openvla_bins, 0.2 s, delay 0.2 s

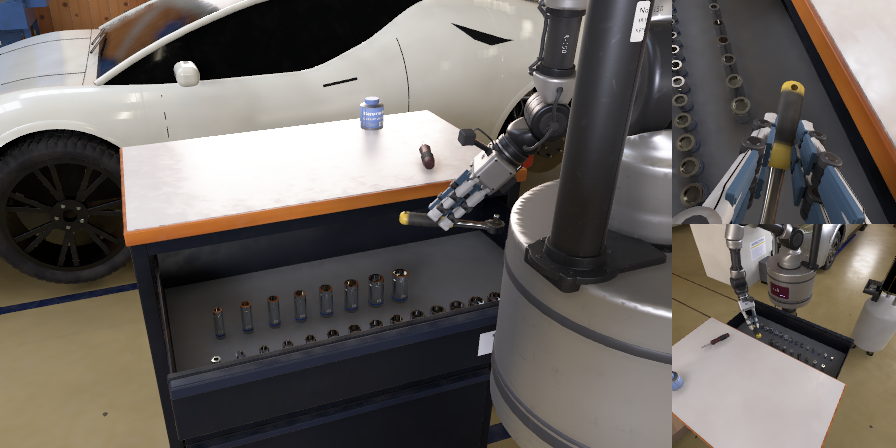R 208 -23 1164, -62 64 46, 19 -45 87, 22. Camera 1481, -2 -89 -45

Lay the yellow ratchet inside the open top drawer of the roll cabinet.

128 153 140 128 128 128 0
